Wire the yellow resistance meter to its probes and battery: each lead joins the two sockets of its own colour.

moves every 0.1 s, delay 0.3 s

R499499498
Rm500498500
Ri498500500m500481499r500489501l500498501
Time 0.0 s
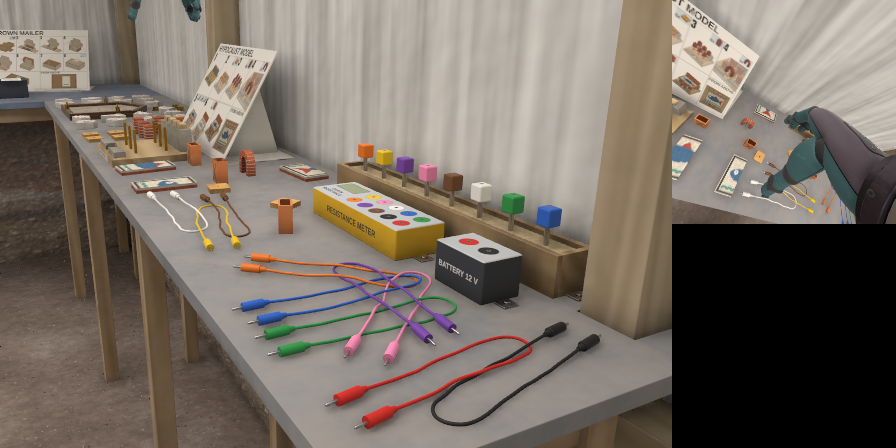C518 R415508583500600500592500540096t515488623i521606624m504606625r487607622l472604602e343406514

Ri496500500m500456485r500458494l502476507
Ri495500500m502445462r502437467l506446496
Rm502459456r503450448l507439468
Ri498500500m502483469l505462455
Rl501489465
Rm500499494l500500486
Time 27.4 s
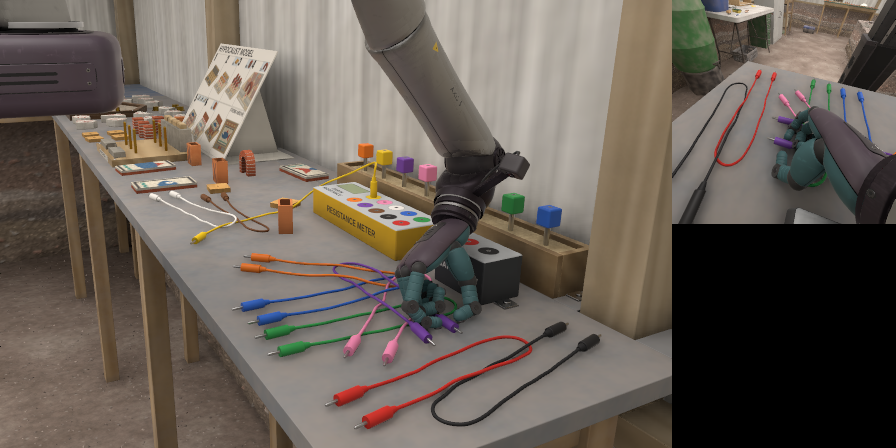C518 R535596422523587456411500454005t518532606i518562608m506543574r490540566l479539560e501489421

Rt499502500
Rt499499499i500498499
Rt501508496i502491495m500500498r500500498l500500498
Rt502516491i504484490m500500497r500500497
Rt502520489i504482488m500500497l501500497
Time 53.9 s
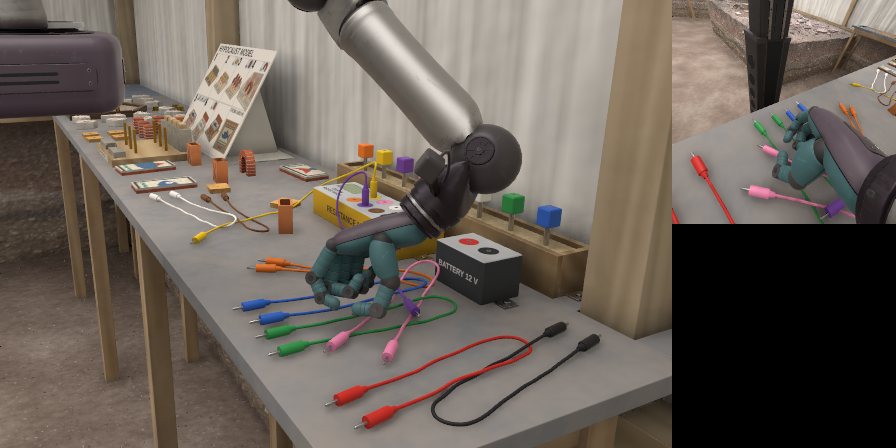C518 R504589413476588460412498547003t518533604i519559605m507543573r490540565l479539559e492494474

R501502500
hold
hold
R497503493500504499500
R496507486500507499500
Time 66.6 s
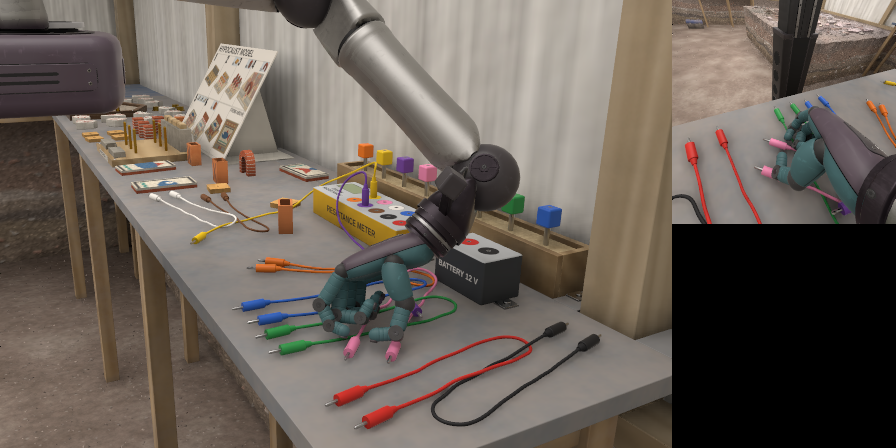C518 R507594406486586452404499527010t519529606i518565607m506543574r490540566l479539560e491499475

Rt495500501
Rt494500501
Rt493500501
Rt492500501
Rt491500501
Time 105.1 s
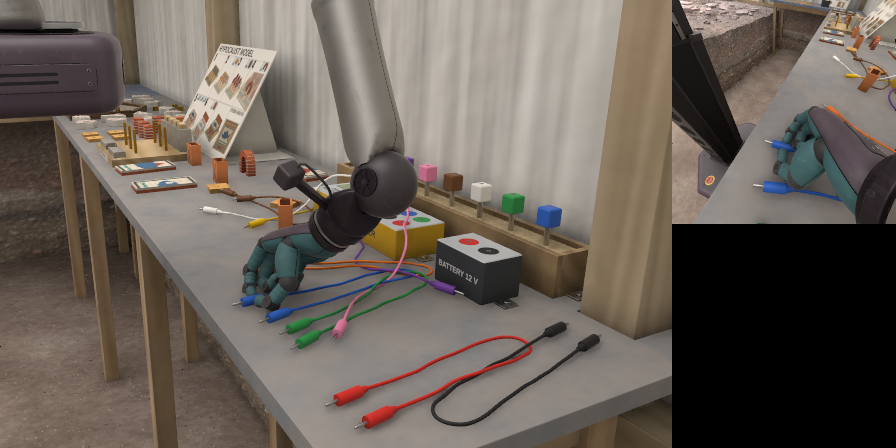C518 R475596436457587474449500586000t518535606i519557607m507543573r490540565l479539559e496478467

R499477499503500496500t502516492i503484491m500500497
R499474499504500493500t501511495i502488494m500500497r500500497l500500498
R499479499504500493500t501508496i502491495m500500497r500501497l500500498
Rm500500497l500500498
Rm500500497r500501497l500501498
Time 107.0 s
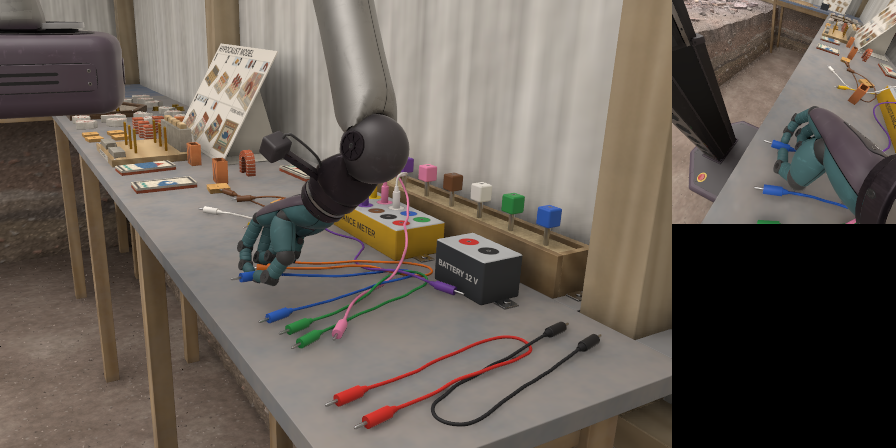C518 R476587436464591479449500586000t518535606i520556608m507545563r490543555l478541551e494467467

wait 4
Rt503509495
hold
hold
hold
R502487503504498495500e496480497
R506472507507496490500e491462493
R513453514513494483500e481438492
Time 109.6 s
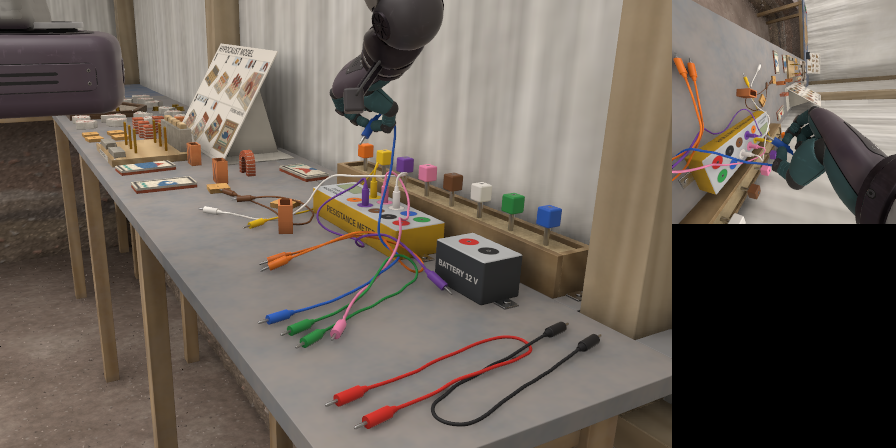C518 R521547486539563568417491556000t520536606i519556608m507545562r490543555l478541551e486437450

R513560514516498492500
R504551506510500495500
R500532501505501497500
Rt500515491i503485489l500501500
Rt499512494i503487493m500500499r499501499l500501499
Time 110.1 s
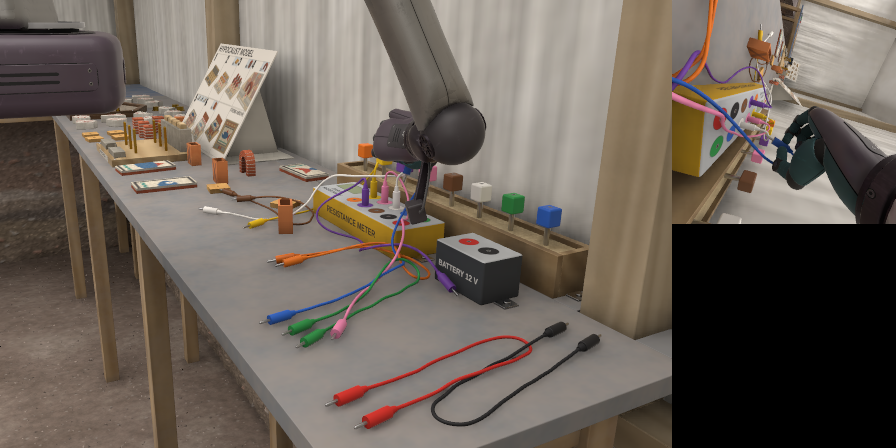C518 R531567497540534585412488547000t520536606i519556608m507545562r490543555l478541551e500469445

Rt499509496i502490495
Rt499509495
Rt499510495i502489494r500500501l501500500
hold
hold
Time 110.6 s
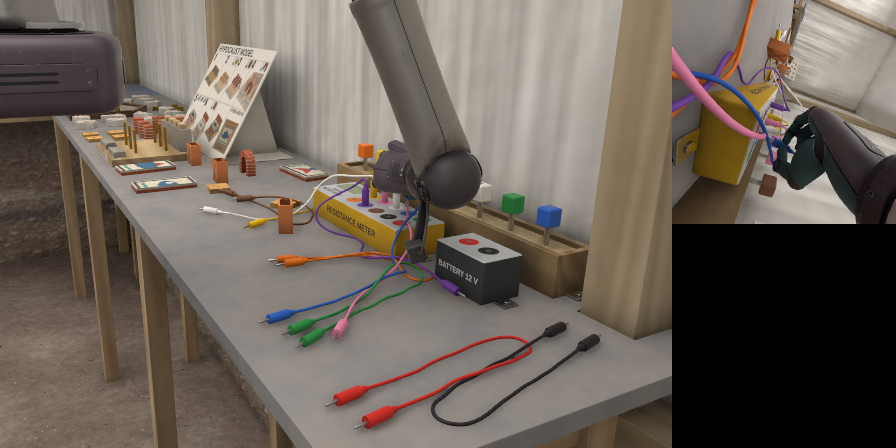C518 R531571497541532585412489547000t519536606i521556608m507545562r490544555l478542550e501474445

hold
hold
R498502501500500492500
R497505501501500486500
R497506501501500486500
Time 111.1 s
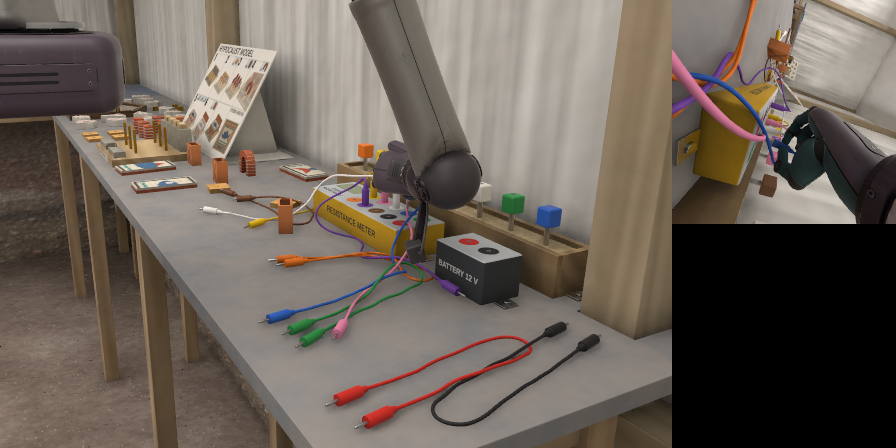C518 R531571497542533585412489547000t518536606i519556609m507545562r490544556l478542550e501474445

R498506501
R499507500
R499509500
R499507500
hold
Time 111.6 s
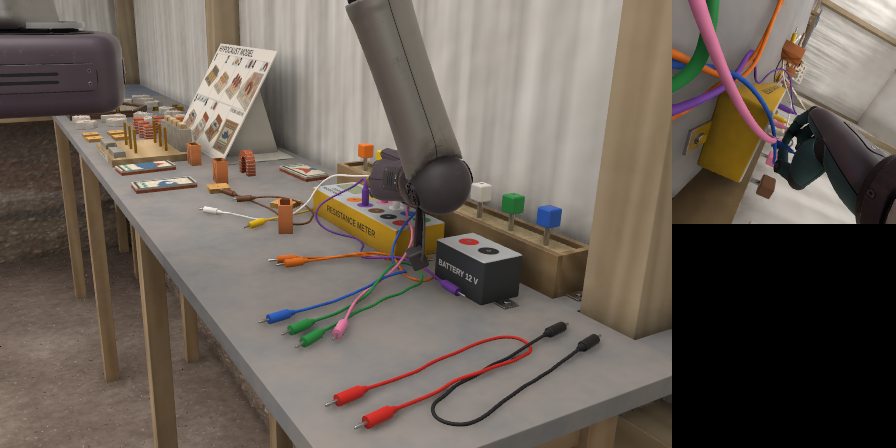C518 R531574498546526585412500547000t518536606i519556609m507545562r490544556l478542550e501475445

R499502499t501511494i502488493m500500501l500499501
Rt502513492i503486491
Rt502515491i502484489
Rt502517489i500482487
R500502499t503519488i503481486
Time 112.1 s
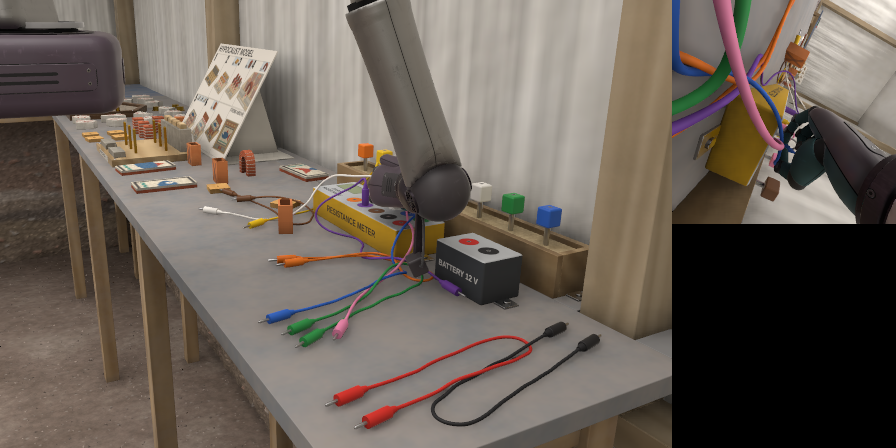C518 R531576498545526585412500547000t517536606i521556609m507545562r490544556l478542551e501477445

R500506499t502515492i503485491m500500499r500500499l500501499
R500509499t501511494i502488493
R501512498t502514492i503486491l501500500
R502513498t503516491i503483489m500500501
R503514498t504518489i503481487
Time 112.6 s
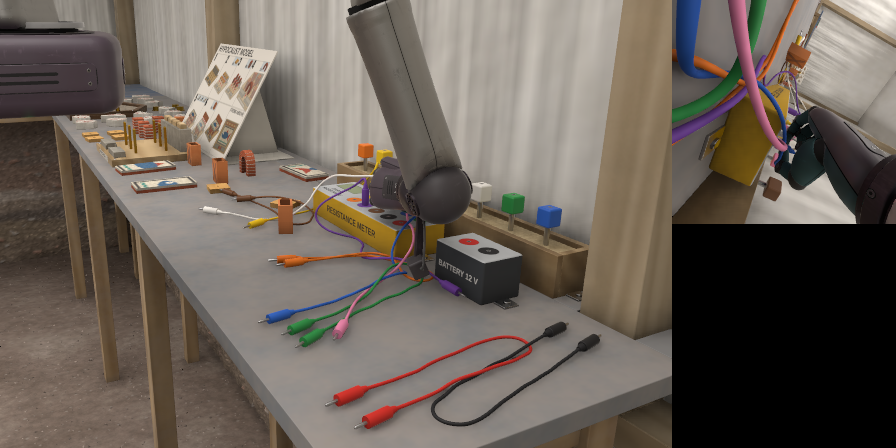C518 R531577498545526585412500547000t516536606i519556609m507545562r490544555l477542550e501478444

R502513498t505520487i505479485
R502512499t506522486i505477483
R501508499t507523485i506476482
R499502501
R498499502
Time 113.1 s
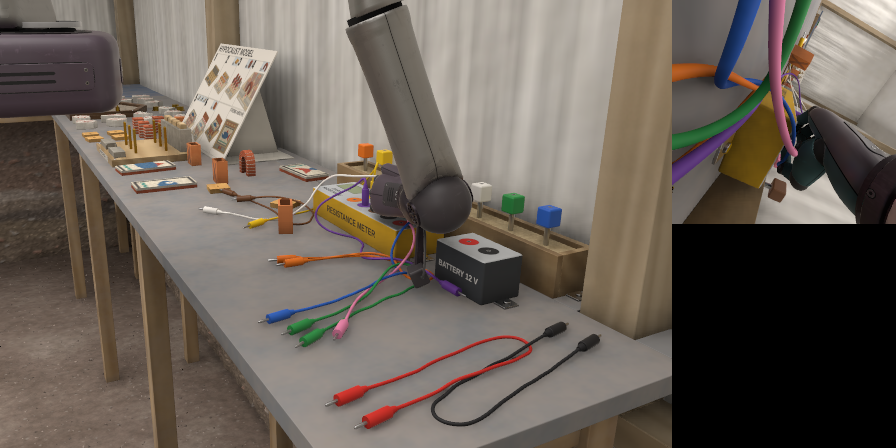C518 R531579497545525586412500547000t513537605i518557609m507545563r490544555l478542550e502481444

R498499502
hold
hold
hold
R499495500
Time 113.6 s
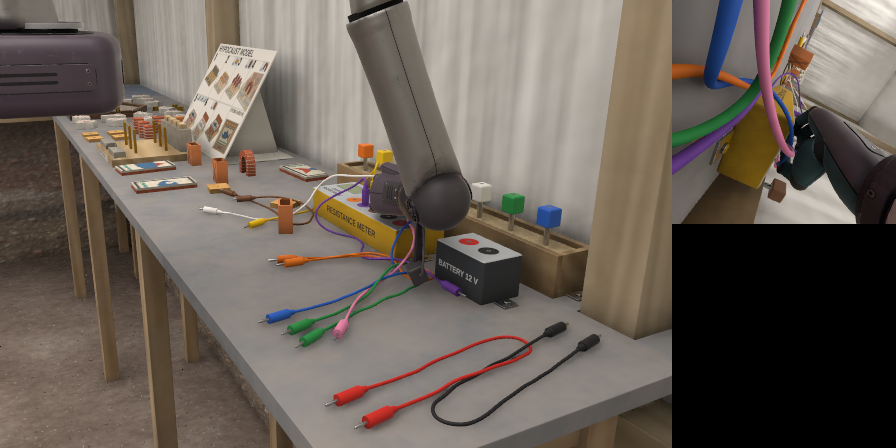C518 R531578498546526585412500547000t514537606i518556609m507545563r490544555l478542550e502479445

R499489500500500500500
R499483500
R500479500
R499477499
R499481499t505523485i505478483
R499488500t504519489i504481487m500500499
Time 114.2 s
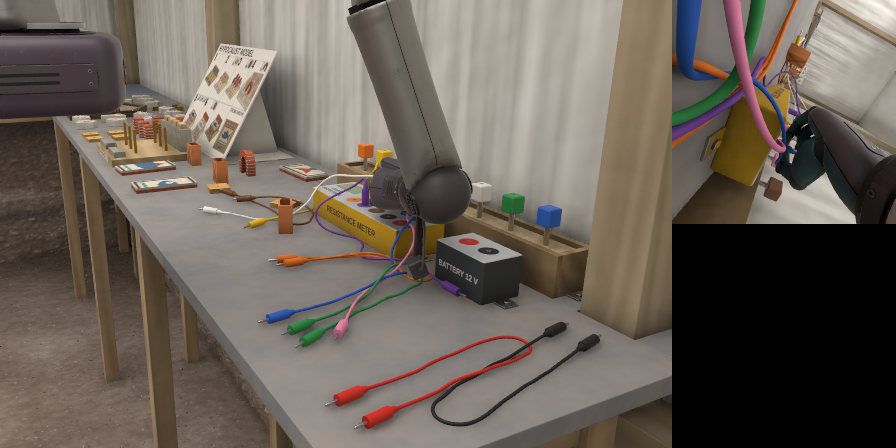C518 R531574498546526585412500547000t516536606i518556609m507545563r490544555l478542550e501475445

R499493500t504514492i503485490m500501498r500500499l500501499
Rt504512494i503487492m500500499
Ri502487492
Rr500500501l500500501
hold
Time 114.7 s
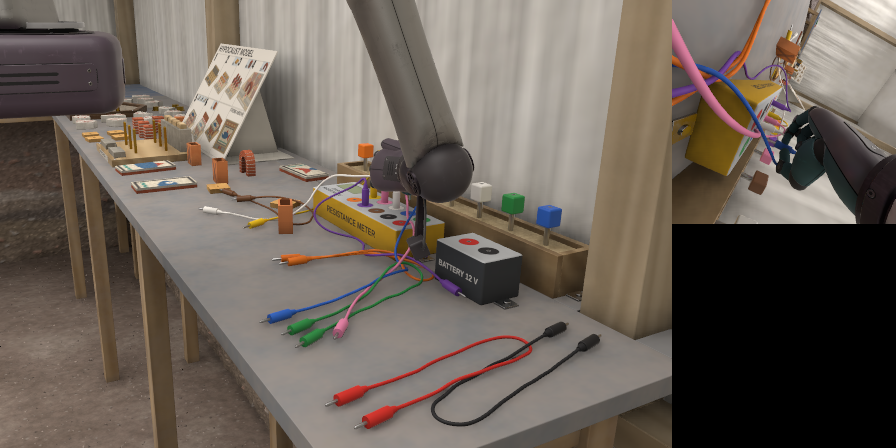C518 R531569498546526585412500547000t516536607i518556609m507546561r490544555l478543550e500470445

hold
hold
R504503501501500502500
R508507501502500504500
R505512501
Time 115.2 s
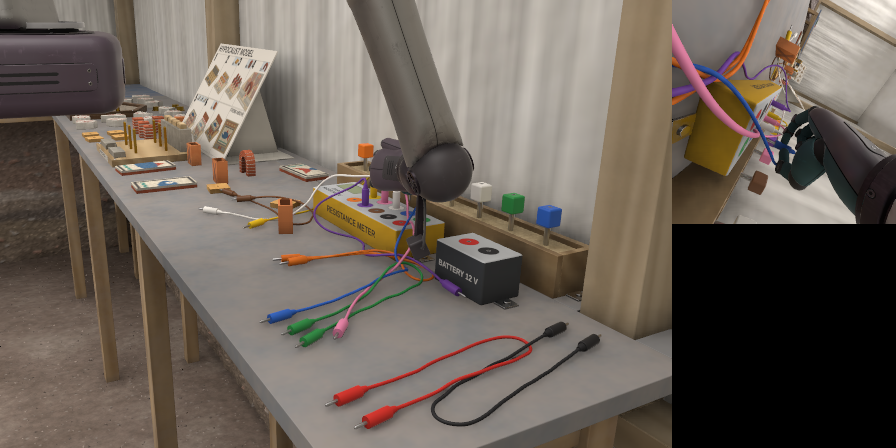C518 R531569498545526585412500547000t516536607i520555609m507545562r490544556l478543550e500470445

R497514500502500502500
R486510500
R479505499
R476501499
R479500499
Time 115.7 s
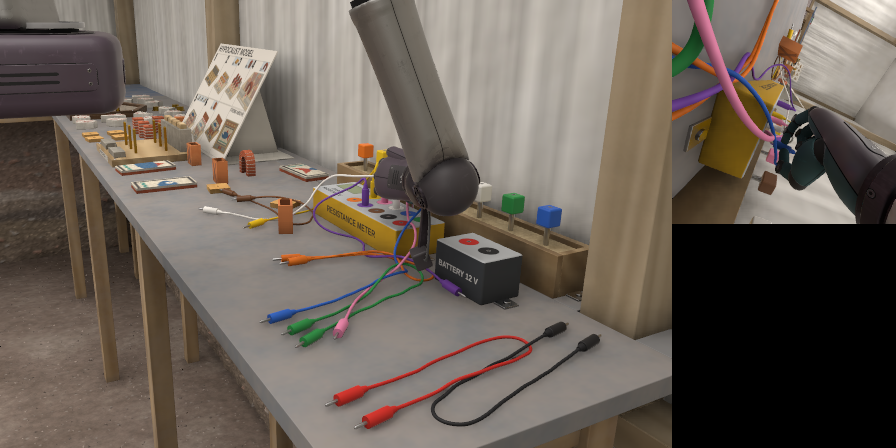C518 R531574498544526586412496547000t516536607i520555609m507545562r490544556l478543550e501476444

R493499500
R508499500
R517496500
R518494500
R512493500
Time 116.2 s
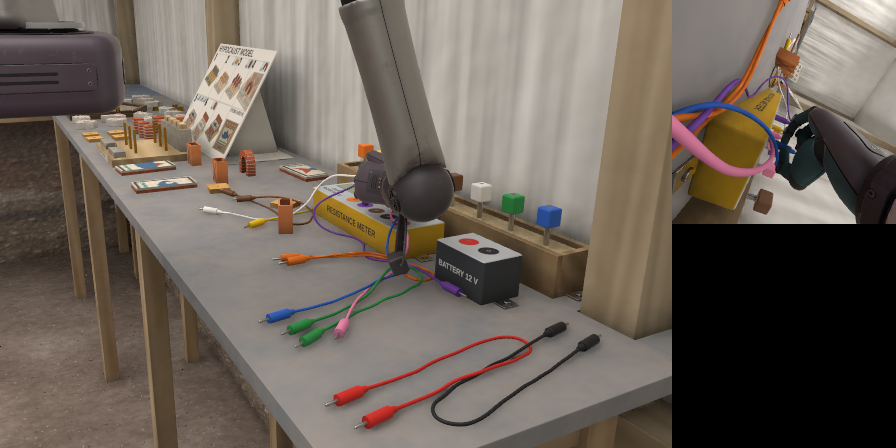C518 R526574498545526586412496547000t516536607i520555609m507545562r490544556l478543550e501475445

hold
hold
hold
hold
hold
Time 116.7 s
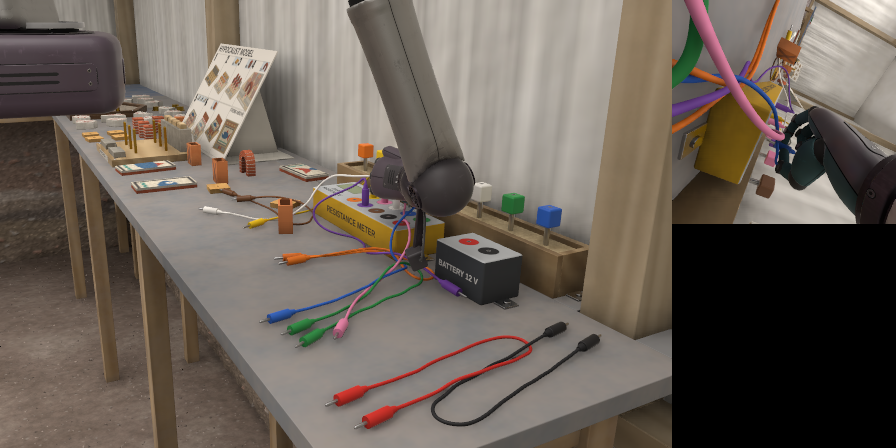C518 R531572498544526586412496547000t516536607i520555609m507545562r490544556l478543550e501475445

R499503499
R499507499500500501500
R499511499
R499512500
R499509500
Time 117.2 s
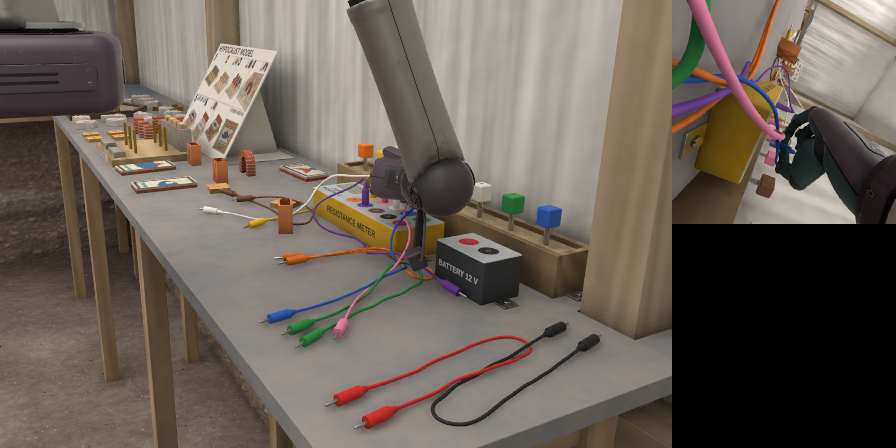C518 R531573498544526586412496547000t516536607i520555609m507545562r490544556l478543550e501476444

hold
Rt504514493i502486491m500500501l501499500
Rt504516491i502484489
Rt505518489i504482487
Rt505521487i505480485
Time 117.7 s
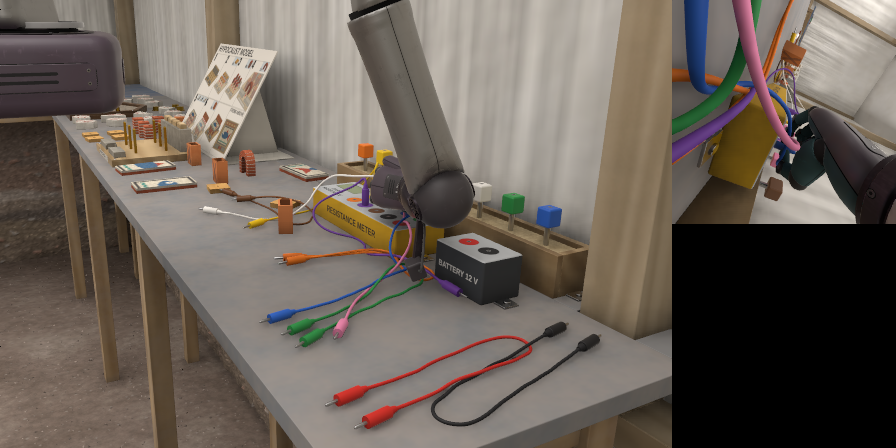C518 R531576498544526586412495547000t515536607i518556609m507545562r490544556l478542551e502479444

R499503499t506524484i506477482
R500507499t506524483i506476481
R501511498
R501513498
R502514498t507524484i506476481
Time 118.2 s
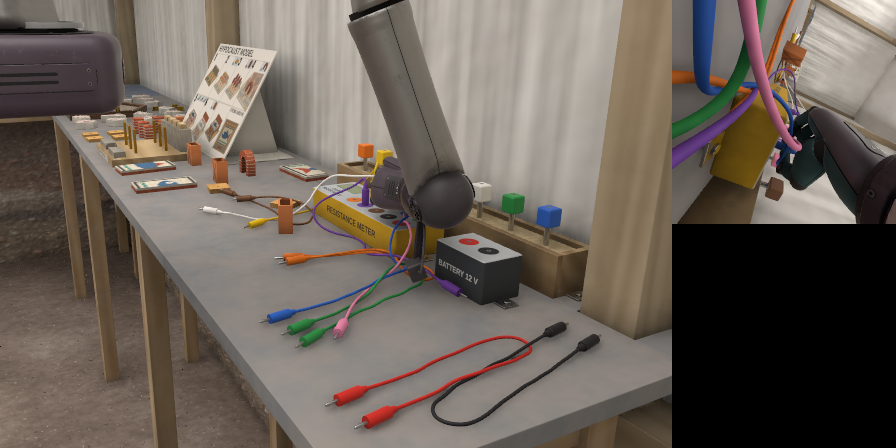C518 R531577498544526586412495547000t515536606i518556609m507545562r490544556l478542550e502479444

R502514498
R503512499
R503512499
R501508500
R499503501
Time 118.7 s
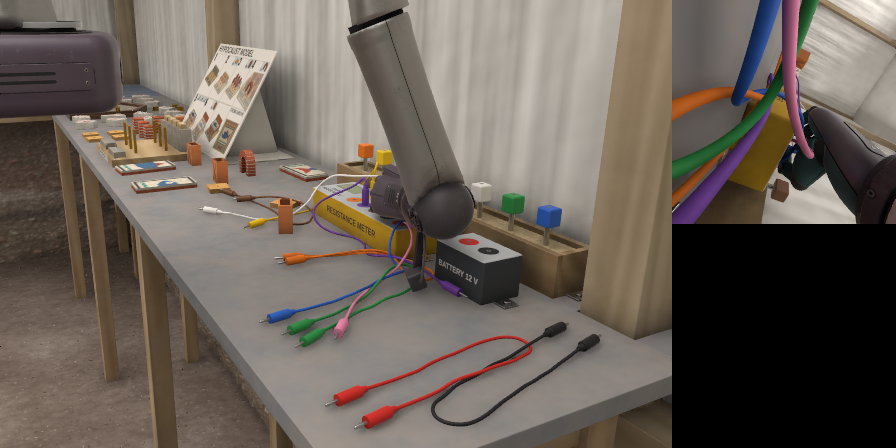C518 R531579497544525586412494547000t512537605i518556609m507545562r490544556l478542550e502483444

R498500502
hold
R499500502
hold
hold
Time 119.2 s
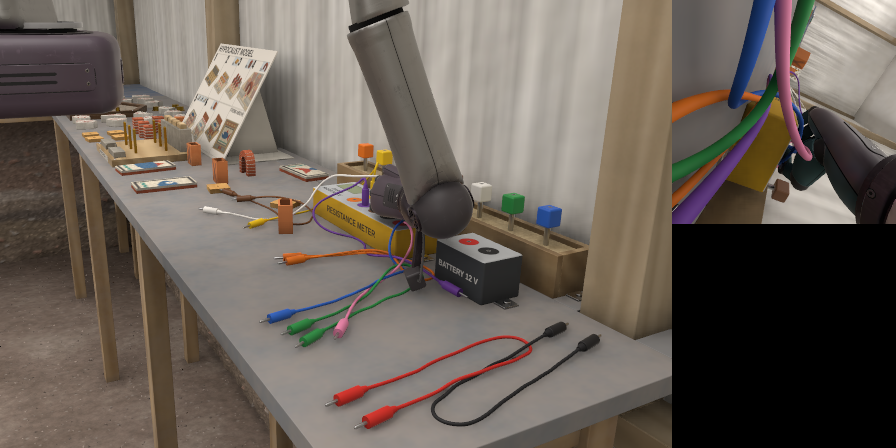C518 R531579497544526586412495547000t513537606i518556609m507545562r490544556l478542550e502482444

R499501501
R498500499t506517490i504483487m500499503r500499502l500499501
R494494491499500500500t505504497i501497495m500498507r500498506l500499503
R489486482496500501500t504494501i499507498m500499507l501497506
R485469473488500504500t504492502i499509499m500498505r500499504l501498507
R482455467479500507500t502492502i499509500m500500502r500500502
R482452464472501512500t500497500i499504501m500500502r500500502
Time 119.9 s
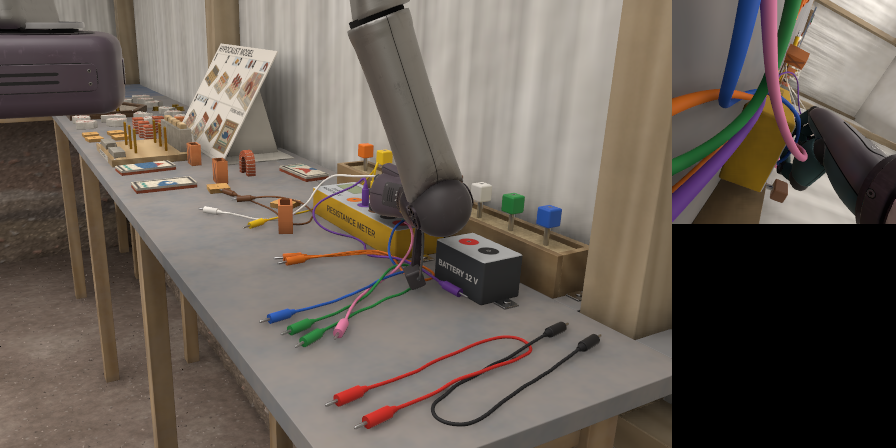C518 R529577495544529585412495547002t517534606i518559607m507543569r490542561l479539555e502479444

R482459461468502516500m500501504r500500502l500500501
R482469456467503519500i500499500r500500502l500500501
R482475453467504520500
R481481450467504521500r500499501
R481486447467504521500r500499501
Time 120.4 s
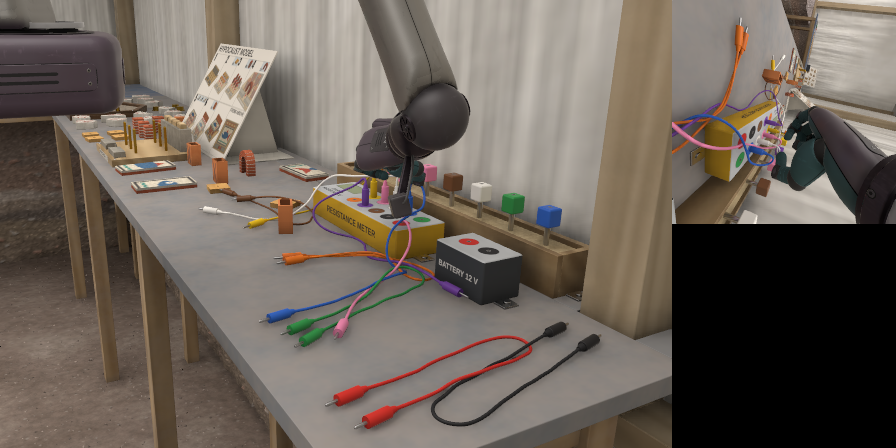C518 R523563480538563568413499550010t518529607i517565608m507543574r490541564l478538559e493450451

R480491444467503521500
R479495441468503521500
R478498439467503522500r500500501
R477502437467503522500
R476510435467503522500
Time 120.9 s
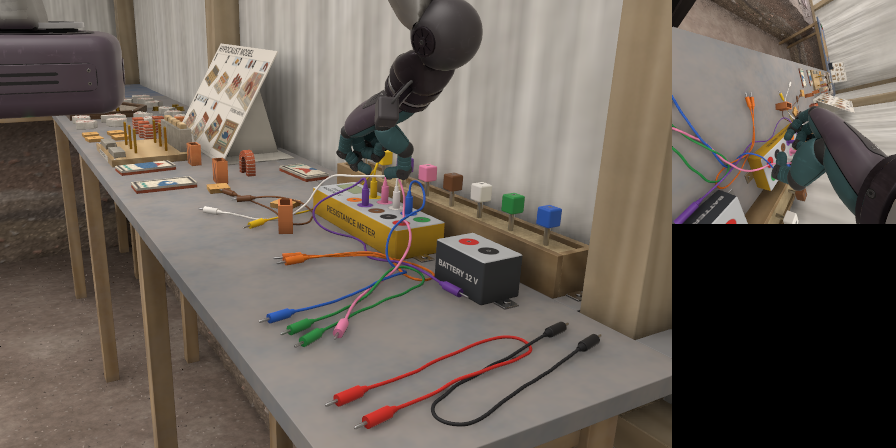C518 R513559454514596525417498555010t518529607i517565608m507544574r490540565l478539559e486441460

R476520435469503521500
R478534439472503519500
R480547446476502517500
R483558457479502514500
R487562467482501512500
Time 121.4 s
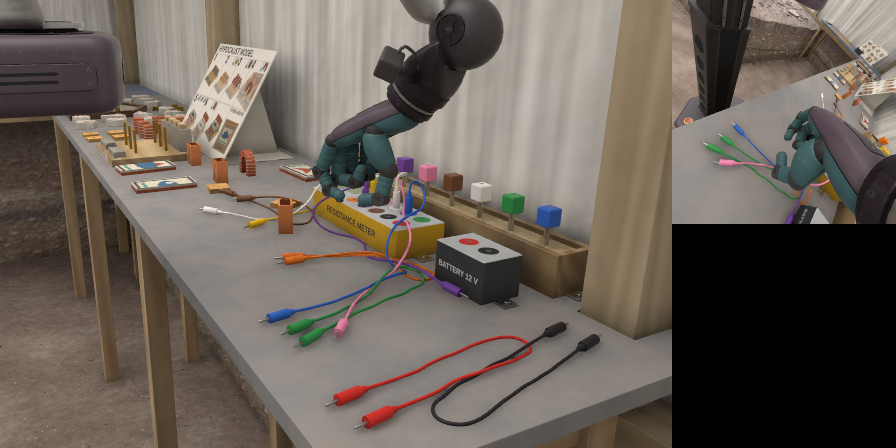C518 R504564429488598486420499559010t518529607i517565608m507544574r490541566l478539559e490454466

R491557478486501509500e513562493
R493546487490501507500
R495529493
hold
R499504499
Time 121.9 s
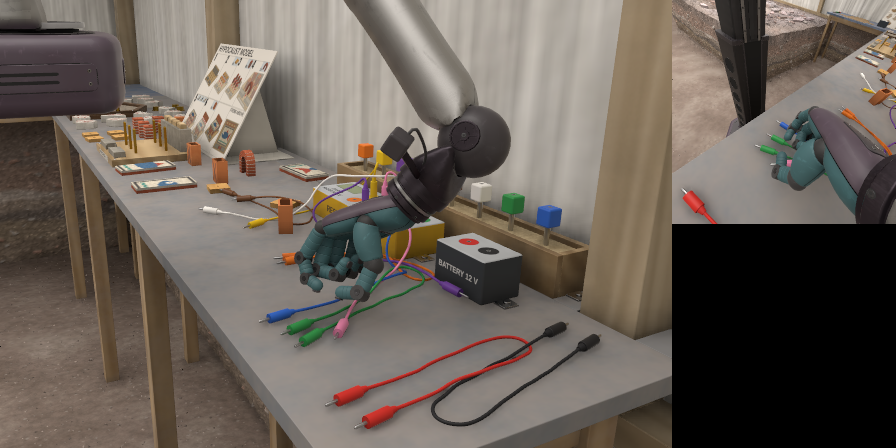C518 R499589414470588462421500562010t518529607i517565608m507544574r490541566l478539559e497480464

R500500500500500500500
hold
hold
hold
R499499498504500496500
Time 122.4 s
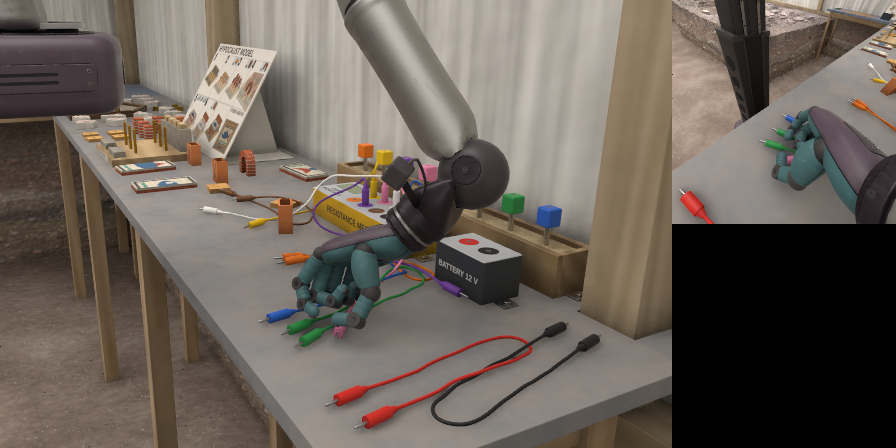C518 R498591414469587461421500562010t518529607i517565608m507544574r490541566l478539559e497484464

R499498497509499493500
R499498496513499489500
R500498495515499488500
R500498495516499487500
R499498494516499487500
R497499494517499487500
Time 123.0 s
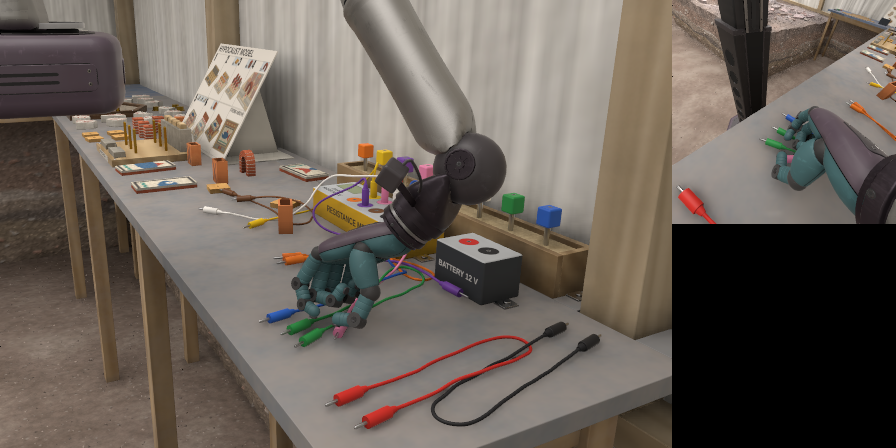C518 R499591413477592470421500561010t518529607i517565608m507544574r490541566l478539559e498478460

R495500493516499488500
R490505491512499491500
R486510490
R488514491
R493515493
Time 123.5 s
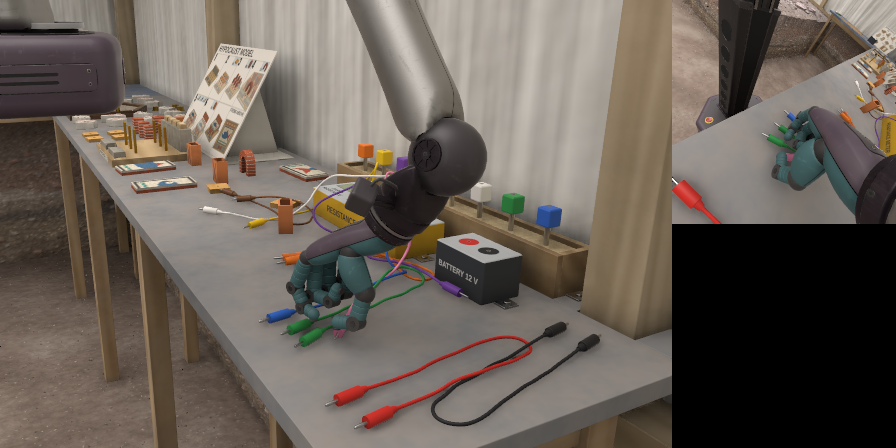C518 R498591411495600493420500560010t518529607i517565608m507544574r490541566l478539559e500471448

R497511496
R499508498
Ri500501502
hold
hold
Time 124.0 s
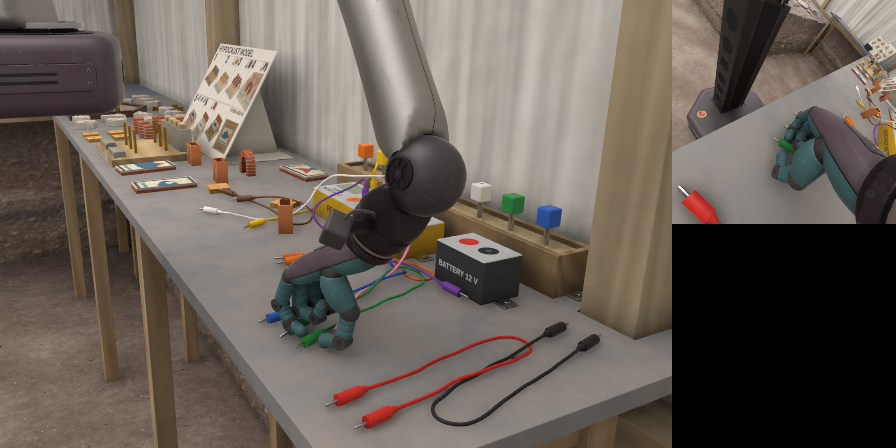C518 R495595409496600496420499560009t518529607i518563606m507544574r490541566l478539559e501474445

hold
Rt500505500i500495500
hold
hold
Ri501496500
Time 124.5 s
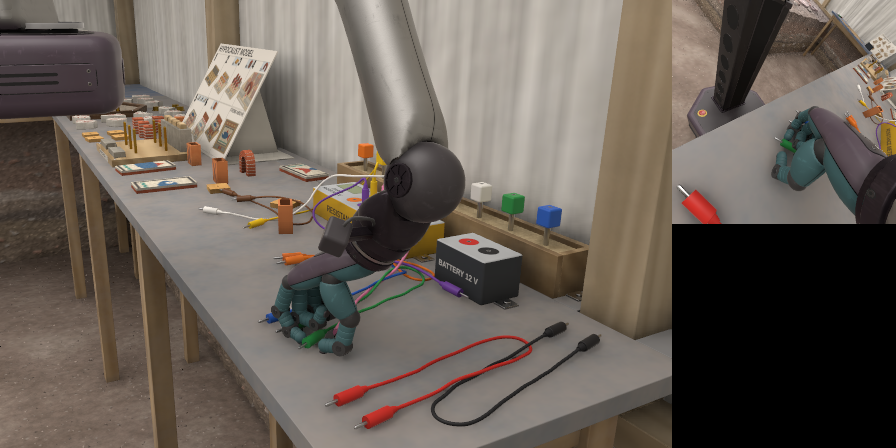C518 R496596409497600496420500560009t518529606i518564607m507544574r490541566l478539559e501474445

Ri501496501
Rt500498500i500500501
Rt500502498i500498498m500500499r500500499
Rt501507496i501494496m500500497r500500497l501501498
Rt501510495i501491495
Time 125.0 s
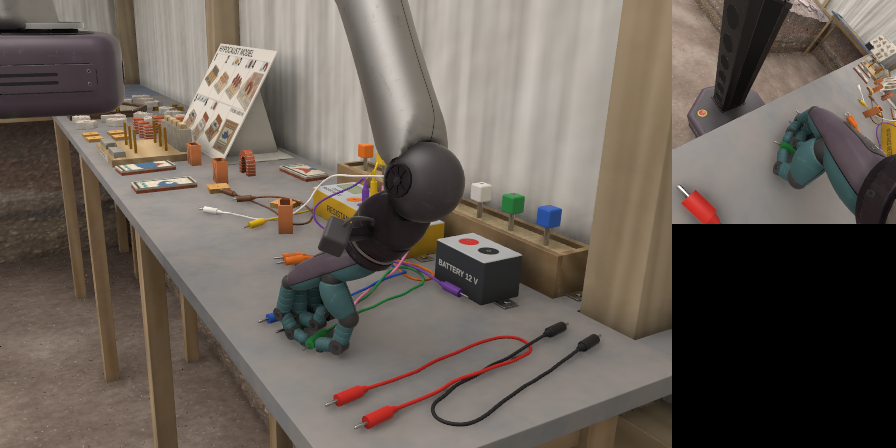C518 R495596409497600496420500560002t518534606i519558608m507544574r490541566l478539559e501474445

Rm500500497r500500497l501501497
R499496500t501510496i502491496m500500497r500500497
R499489499m500500497r500500497l500500498
R499484494500496500500i502490496m500500497r500500497l500500498
R498483484500490500500t501510495m500500497r500500497l500500498
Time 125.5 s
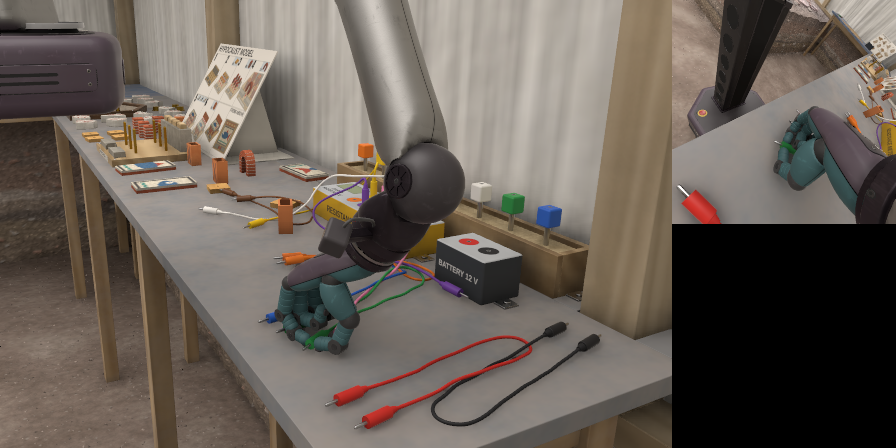C518 R496596409497600496420500560000t518535605i519557606m507544571r490541563l479540557e501474445

R498487475500485500500
R497492468500482500500m500500497r500501497l500501498
R497497465500481500500
R496502465500480500500
R496508471500483500500i501490494m500501498r499501499l500501498
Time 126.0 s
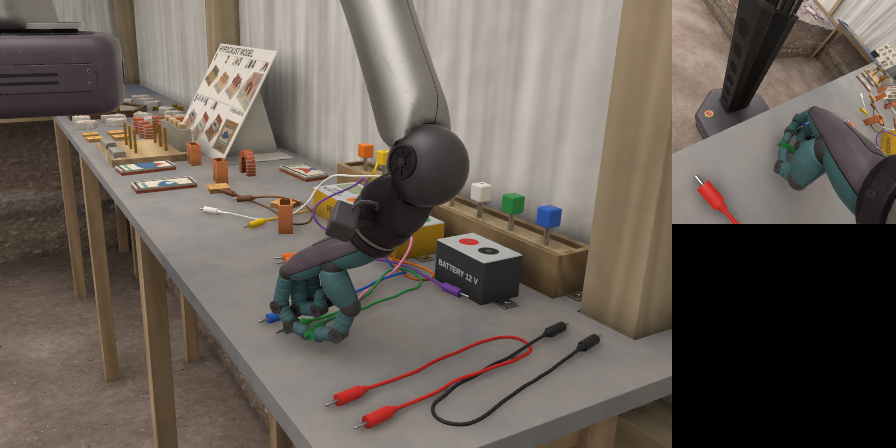C518 R495591404497600495414500550000t518536605i520556607m507544566r490540559l479540554e500471445

R497515481500489500500
R499516491
R499511497499498500500
hold
hold
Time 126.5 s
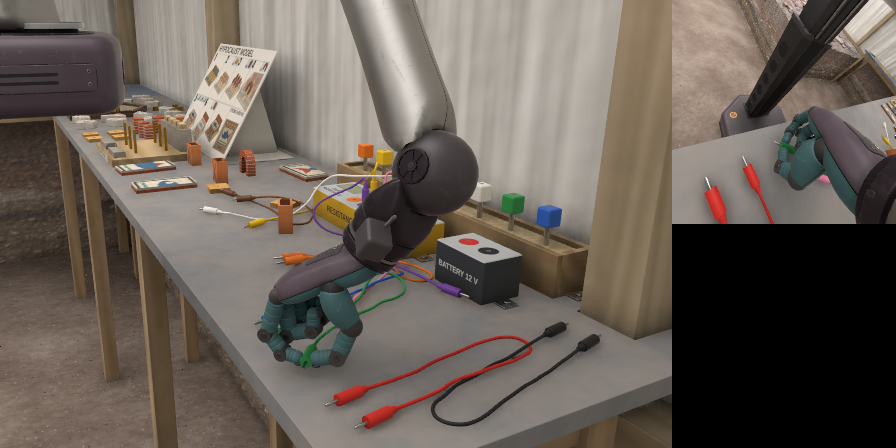C518 R494594392498600495404500530000t518536605i519556607m507545563r490542556l478542551e502477442

hold
hold
R499500500
Rt501508497i501492496r500501499
Rt500503499i500497499r500501500
